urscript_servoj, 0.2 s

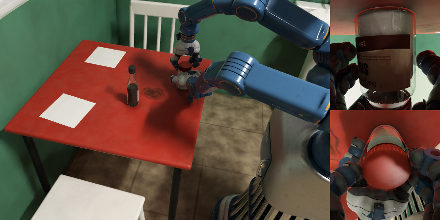R joints -19 66 -66 84 47 55 98, 528 -334 857, -1 -1 -100, -83 -55 1, 54, tips 0 -38 115, 22 36 116, -9 41 117. L joints -20 90 14 71 -43 -25 -99, 522 -330 792, 38 -83 -41, 91 42 0, 67, tips 0 48 117, 17 -41 117, -13 -41 117. Torso joints 156. Camera 410 752 1558, 13 -73 -67, -97 -22 5
servoj([-0.3402, 1.1491, -1.1590, 1.4708, 0.8241, 0.9601, 1.7148]) # right
rq_move(135) # right
set_thumb([0.000, -0.038, 0.115]) # right
set_index([0.022, 0.036, 0.116]) # right
set_middle([-0.009, 0.041, 0.117]) # right
servoj([-0.3530, 1.5753, 0.2484, 1.2444, -0.7551, -0.4375, -1.7200]) # left
rq_move(107) # left
set_thumb([0.000, 0.048, 0.117]) # left
set_index([0.017, -0.041, 0.117]) # left
set_middle([-0.013, -0.041, 0.117]) # left
set_torso([0.156])

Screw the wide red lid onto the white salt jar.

servoj([-0.3468, 1.1436, -1.1666, 1.4707, 0.8199, 0.9692, 1.7265]) # right
rq_move(70) # right
set_thumb([0.000, -0.054, 0.115]) # right
set_index([0.016, 0.051, 0.117]) # right
set_middle([-0.014, 0.052, 0.117]) # right
servoj([-0.3537, 1.5594, 0.2385, 1.2733, -0.7357, -0.4534, -1.7324]) # left
rq_move(40) # left
set_thumb([0.000, 0.059, 0.116]) # left
set_index([0.015, -0.059, 0.116]) # left
set_middle([-0.015, -0.060, 0.117]) # left
